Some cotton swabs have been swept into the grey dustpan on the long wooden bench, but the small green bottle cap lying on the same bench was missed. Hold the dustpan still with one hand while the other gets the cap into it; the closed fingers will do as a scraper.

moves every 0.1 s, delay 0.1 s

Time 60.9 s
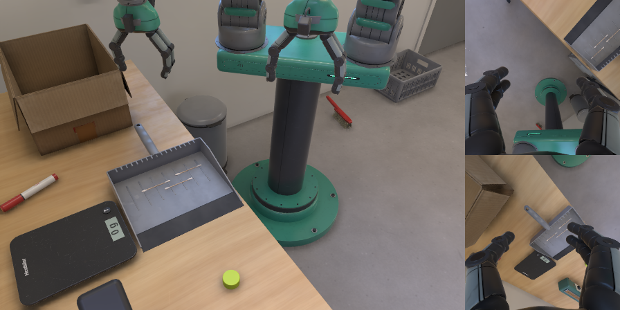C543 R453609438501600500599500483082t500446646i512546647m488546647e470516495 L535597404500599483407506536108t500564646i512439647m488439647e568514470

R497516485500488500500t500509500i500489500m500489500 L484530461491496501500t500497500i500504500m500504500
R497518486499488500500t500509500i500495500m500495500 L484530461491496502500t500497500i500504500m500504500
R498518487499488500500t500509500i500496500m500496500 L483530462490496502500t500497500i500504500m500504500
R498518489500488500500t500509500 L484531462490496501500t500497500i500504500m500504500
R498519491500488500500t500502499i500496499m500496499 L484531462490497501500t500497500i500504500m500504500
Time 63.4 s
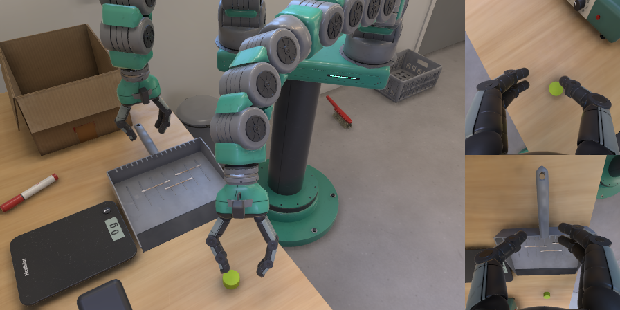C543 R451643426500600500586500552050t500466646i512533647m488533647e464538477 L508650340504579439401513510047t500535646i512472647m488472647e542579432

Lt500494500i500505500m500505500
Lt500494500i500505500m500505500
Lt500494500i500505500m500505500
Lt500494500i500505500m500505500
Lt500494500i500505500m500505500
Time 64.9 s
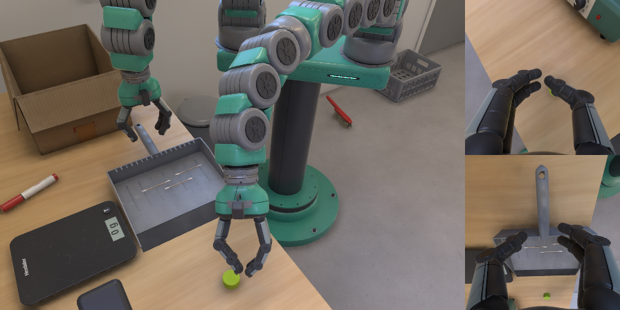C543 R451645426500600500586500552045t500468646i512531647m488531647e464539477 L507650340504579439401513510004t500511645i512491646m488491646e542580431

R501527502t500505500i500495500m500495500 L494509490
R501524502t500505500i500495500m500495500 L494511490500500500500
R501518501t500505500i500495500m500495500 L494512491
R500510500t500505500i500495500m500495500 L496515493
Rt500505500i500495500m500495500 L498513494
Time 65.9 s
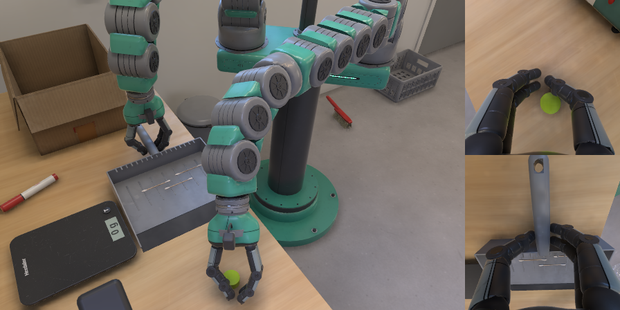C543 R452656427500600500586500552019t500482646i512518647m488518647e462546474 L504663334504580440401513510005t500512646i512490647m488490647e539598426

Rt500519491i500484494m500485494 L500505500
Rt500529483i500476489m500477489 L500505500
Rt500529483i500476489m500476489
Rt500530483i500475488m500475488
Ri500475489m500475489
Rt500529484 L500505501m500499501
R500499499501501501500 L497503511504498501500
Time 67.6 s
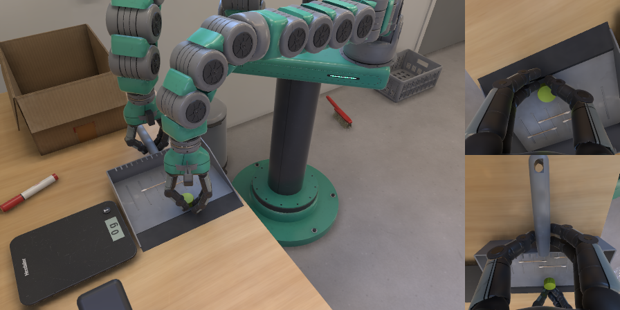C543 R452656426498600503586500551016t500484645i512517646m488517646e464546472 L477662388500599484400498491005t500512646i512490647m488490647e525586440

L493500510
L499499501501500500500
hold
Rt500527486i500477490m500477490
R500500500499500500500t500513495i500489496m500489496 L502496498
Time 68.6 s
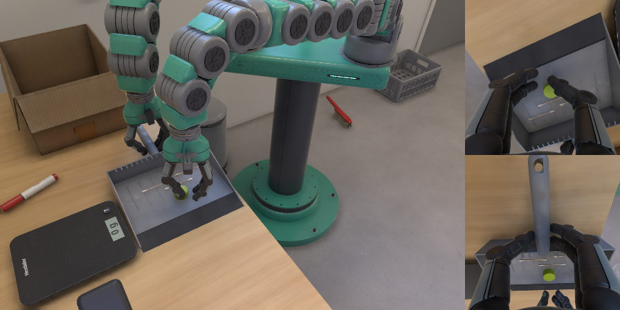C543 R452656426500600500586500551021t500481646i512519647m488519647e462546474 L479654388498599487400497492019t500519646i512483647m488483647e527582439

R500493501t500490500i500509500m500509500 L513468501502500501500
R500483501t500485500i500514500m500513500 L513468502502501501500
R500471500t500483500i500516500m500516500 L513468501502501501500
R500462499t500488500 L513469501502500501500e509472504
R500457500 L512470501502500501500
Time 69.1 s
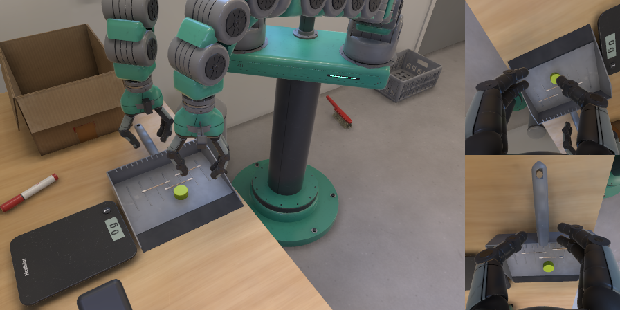C543 R451647426500600500586500551052t500465645i512534647m488533647e463542476 L486637389495599490400495492045t500531646i512470647m488470647e534567439

R500455501 L511470502501500501500
R500460499 L509478500501500501500
R500468499 L505485501
R500481500 L502493500
L500497500
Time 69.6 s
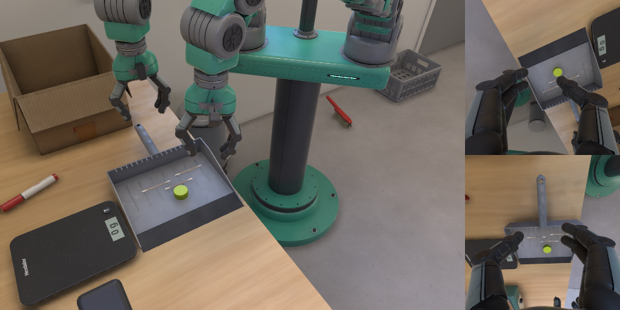C543 R452627427500600500586500551060t500461645i512538646m488538646e466530482 L490625389493599492401493492045t500531646i512470647m488469647e538556441

R500499499 L500499500
R500500499
hold
hold
hold
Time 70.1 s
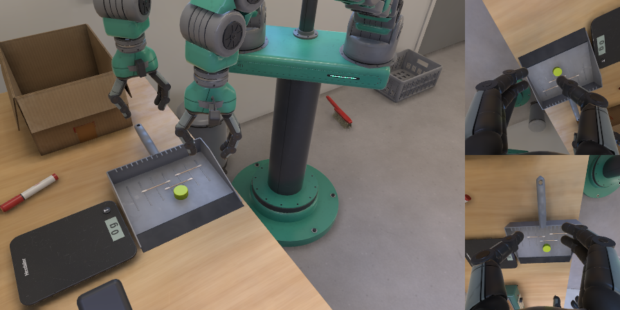C543 R452626427500600500586500551060t500461645i512538646m488538646e466530482 L490625389493599492401493492045t500531646i512470647m488469647e538557441

hold
hold
hold
hold
hold
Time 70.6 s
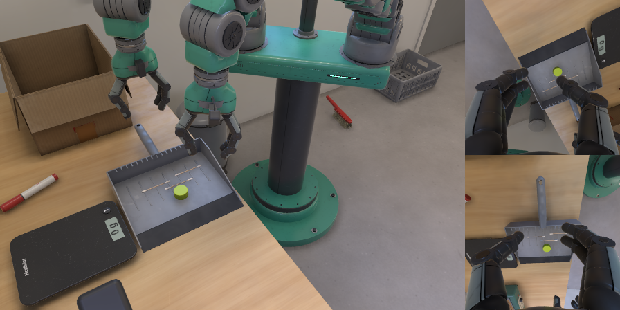C543 R452626427500600500586500551060t500461645i512538646m488538646e466530482 L490625389494599492401493492045t500531646i512470647m488469647e538557441

done
